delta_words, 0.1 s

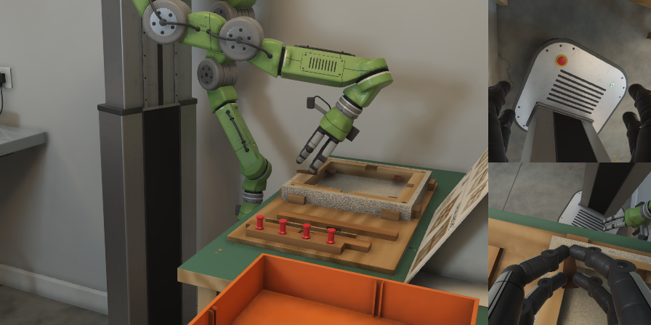R 160 386 1357, -53 84 10, 19 0 98, 0, tips 18 -6 146, 18 7 146, -18 11 147, -18 -11 147. L 27 737 1615, -7 98 -16, -27 -18 -95, 126, tips 18 74 147, 18 -74 147, -18 -74 147, -18 74 147. Base. Camera 1308, 1 28 96, 100 -2 0

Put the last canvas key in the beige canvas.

R right 11 away 6 ccw 19t500503499i500496498m500493497r500508497 L right 0 tipaway 0r500500500 B500500500
